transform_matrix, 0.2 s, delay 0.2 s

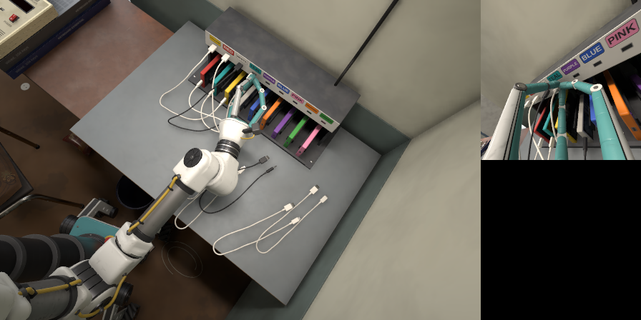R 639 -398 148, 100 3 -3, -1 -36 -93, 0, tips 0 -8 198, 2 1 196, -6 6 198. Base. Camera 180 -464 841, 32 3 -95, 33 -94 8
matrix: 0.038 -0.013 0.999 0.639 -0.931 -0.364 0.030 -0.398 0.363 -0.931 -0.026 0.148; gripper: 0.000; thumb: 0.000 -0.008 0.198; index: 0.002 0.001 0.196; middle: -0.006 0.006 0.198
base: 0.000 0.000 0.000

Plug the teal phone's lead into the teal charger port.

matrix: 0.035 -0.007 0.999 0.646 -0.935 -0.353 0.030 -0.398 0.352 -0.936 -0.018 0.148; gripper: 0.008; thumb: 0.000 0.006 0.193; index: -0.011 -0.006 0.190; middle: 0.011 -0.007 0.190
